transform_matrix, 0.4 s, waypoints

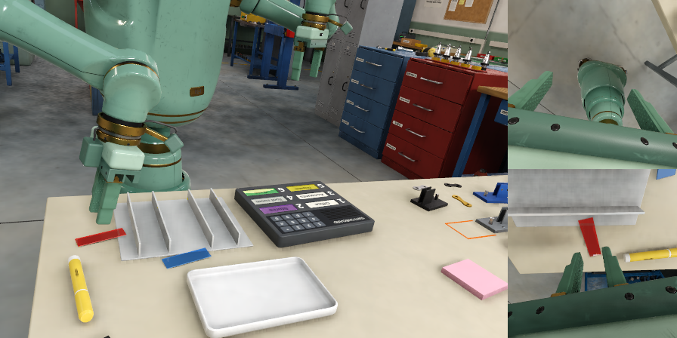R 358 -483 52, -9 -19 -98, 92 -40 -1, 29. L 379 172 226, 0 0 -100, 0 -100 0, 110. Camera 815 -852 381, -44 82 -38, 85 52 14
right matrix: 0.391 0.916 -0.094 0.358 0.895 -0.402 -0.194 -0.483 -0.216 -0.009 -0.976 0.052; gripper: 0.029
left matrix: 1.000 0.001 -0.001 0.379 0.001 -1.000 0.000 0.172 -0.001 0.000 -1.000 0.226; gripper: 0.110

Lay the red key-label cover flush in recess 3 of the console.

right matrix: 0.391 0.915 -0.094 0.355 0.895 -0.402 -0.194 -0.490 -0.216 -0.008 -0.976 0.016
